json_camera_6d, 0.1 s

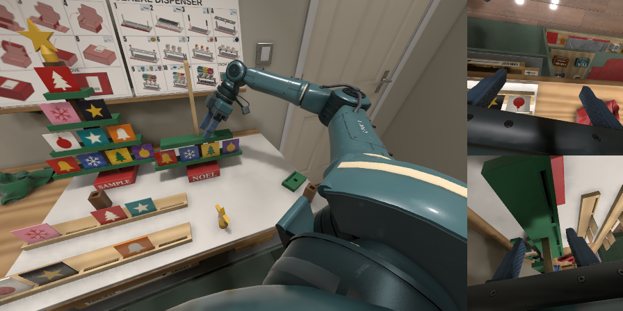R -100 -88 545, -55 76 35, 31 57 -76, 62. L -443 285 110, -17 67 72, -96 5 -27, 110. Base. Head -44 36. Camera 440, 0 -81 -59
{"right": {"position": [-0.100, -0.088, 0.545], "rotation": [0.779, 0.308, 0.546, 0.310, 0.567, -0.763], "gripper": 0.062}, "left": {"position": [-0.443, 0.285, 0.110], "rotation": [0.215, 0.741, -0.636, -0.962, 0.048, -0.269], "gripper": 0.110}, "base": [0.000, 0.000, 0.000], "head": [-0.765, 0.631]}

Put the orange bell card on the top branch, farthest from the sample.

{"right": {"position": [-0.079, -0.111, 0.523], "rotation": [0.799, 0.313, 0.513, 0.272, 0.573, -0.773], "gripper": 0.024}, "left": {"position": [-0.443, 0.285, 0.110], "rotation": [0.215, 0.741, -0.636, -0.962, 0.048, -0.269], "gripper": 0.110}, "base": [0.000, 0.000, 0.000], "head": [-0.765, 0.631]}
